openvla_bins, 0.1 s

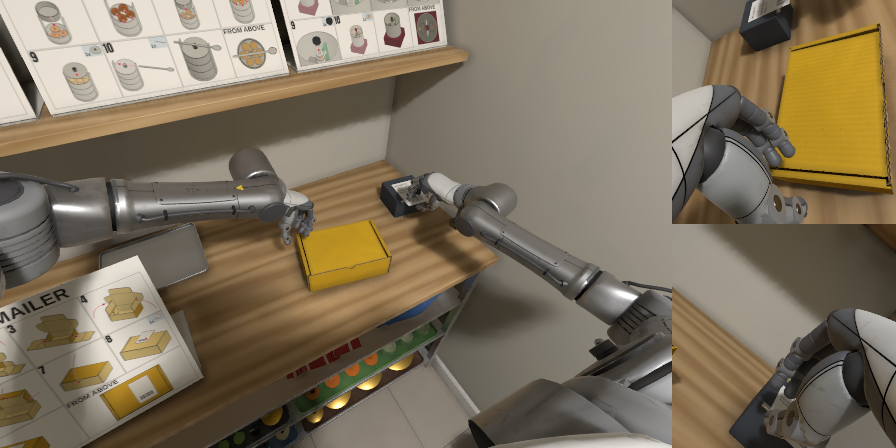R 232 -67 875, -27 31 91, -52 -84 14, 20, tips 16 32 135, 25 69 136, 6 69 135, -11 69 131. L -99 28 760, -11 79 60, -62 42 -66, 39, tips 14 -23 134, 25 -78 136, 6 -79 136, -11 -79 132. Base. Head -23 45. Camera 699, 0 -71 -71

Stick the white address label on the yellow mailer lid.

138 128 129 131 135 140 49 128 128 128 128 128 128 128 128 128 128 128 128 128 128 128 128 128 128 97 128 128 128 128 128 128 128 128 128 128 128 128 128 128 128 128 128
